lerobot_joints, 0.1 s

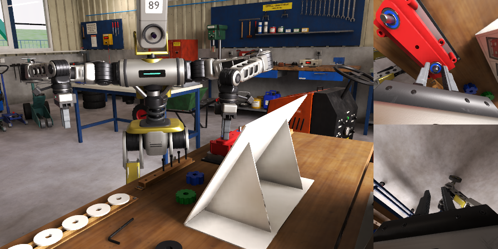R joints 110 82 -101 126 -83 95 -73, 330 -330 132, 1 0 -100, -89 -45 -1, 28. L joints 107 57 -111 104 -79 79 -49, 437 261 93, 0 -7 -100, 100 -5 0, 31. Torso joints 380. Base. Camera 1502 28 412, -96 8 -25, 9 100 -2
{"right_j1.pos": 110.1, "right_j2.pos": 82.1, "right_j3.pos": -101.4, "right_j4.pos": 125.8, "right_j5.pos": -82.8, "right_j6.pos": 94.9, "right_j7.pos": -73.3, "right_grip.pos": 25, "left_j1.pos": 107.5, "left_j2.pos": 57.1, "left_j3.pos": -111.2, "left_j4.pos": 104.1, "left_j5.pos": -79.3, "left_j6.pos": 78.9, "left_j7.pos": -48.8, "left_grip.pos": 28, "t1.pos": 380.4, "forward.pos": 0.0, "left.pos": 0.0, "turn_left.pos": 0.0}

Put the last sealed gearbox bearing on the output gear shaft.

{"right_j1.pos": 110.1, "right_j2.pos": 82.1, "right_j3.pos": -101.4, "right_j4.pos": 125.8, "right_j5.pos": -82.8, "right_j6.pos": 95.0, "right_j7.pos": -73.2, "right_grip.pos": 25, "left_j1.pos": 107.6, "left_j2.pos": 56.4, "left_j3.pos": -111.6, "left_j4.pos": 104.1, "left_j5.pos": -80.2, "left_j6.pos": 79.6, "left_j7.pos": -48.0, "left_grip.pos": 0, "t1.pos": 380.4, "forward.pos": 0.2, "left.pos": 0.0, "turn_left.pos": 0.0}
